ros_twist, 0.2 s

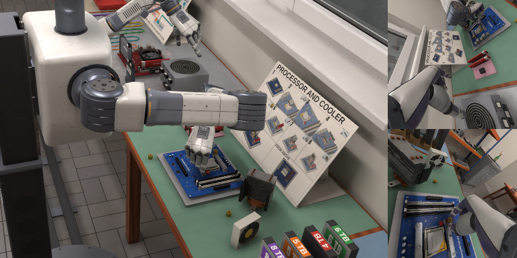R 406 -104 50, 0 -2 -100, -59 -81 2, 0, tips 11 36 124, 16 58 126, 6 44 64, -10 42 57, -22 41 52. L 519 320 242, 32 12 -94, -34 94 0, 65, tips 15 7 124, 15 -101 125, 6 -44 74, -10 -40 66, -21 -39 60. Camera -167 -1168 1008, 37 74 -56, 92 -39 8

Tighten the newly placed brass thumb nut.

right_twist: {linear: {x: -0.001, y: -0.003, z: 0.002}, angular: {x: 0.02, y: -0.03, z: -1.91}}
right_gripper: {position: 0.000}
right_thumb: {thumb_x: 0.000, thumb_y: 0.000, thumb_z: 0.000}
right_index: {index_x: 0.000, index_y: 0.000, index_z: 0.000}
right_middle: {middle_x: 0.000, middle_y: 0.000, middle_z: 0.000}
right_ring: {ring_x: 0.000, ring_y: 0.000, ring_z: 0.000}
right_little: {little_x: 0.000, little_y: 0.000, little_z: 0.000}
left_twist: {linear: {x: 0.000, y: -0.001, z: 0.000}, angular: {x: 0.00, y: 0.00, z: 0.00}}
left_gripper: {position: 0.064}
left_thumb: {thumb_x: 0.000, thumb_y: 0.000, thumb_z: 0.000}
left_index: {index_x: 0.000, index_y: 0.000, index_z: 0.000}
left_middle: {middle_x: 0.000, middle_y: 0.000, middle_z: 0.000}
left_ring: {ring_x: 0.000, ring_y: 0.000, ring_z: 0.000}
left_little: {little_x: 0.000, little_y: 0.000, little_z: 0.000}
